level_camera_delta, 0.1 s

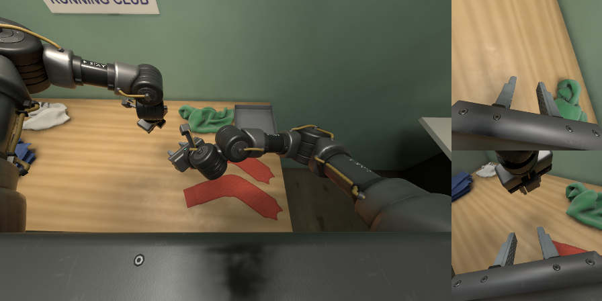R -173 484 317, -63 55 55, 66 1 75, 39. L -300 521 470, -35 83 44, 53 -21 82, 39. Base. Head 0 57. Camera 1518, 0 84 54, 100 0 0

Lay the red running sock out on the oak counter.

R519521492476501504500 L500500500500500500501 B500500500
